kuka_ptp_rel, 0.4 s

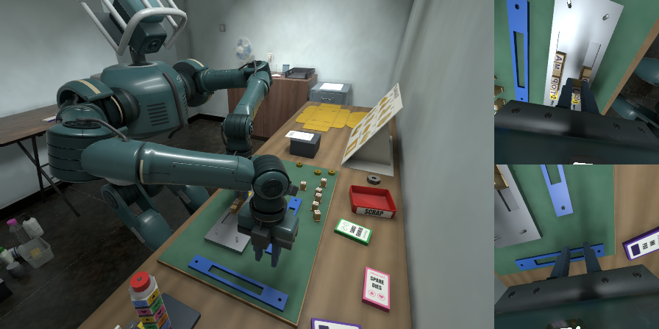R joints 98 35 -110 69 -78 78 -59, 574 -254 78, 0 0 -100, 100 2 0, 26. L joints 100 -4 -105 78 -77 77 -8, 429 -94 90, 0 0 -100, -100 -5 0, 16. Torso joints 339. Base. Camera 697 -571 511, -40 77 -51, 89 45 -2

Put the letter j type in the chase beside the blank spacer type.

R: PTP_REL {A1 0.00, A2 0.07, A3 -0.03, A4 0.02, A5 0.01, A6 -0.04, A7 -0.05}
L: PTP_REL {A1 -0.66, A2 -5.92, A3 0.93, A4 -4.40, A5 0.33, A6 0.85, A7 -0.44}
L: GRIP(0.0)
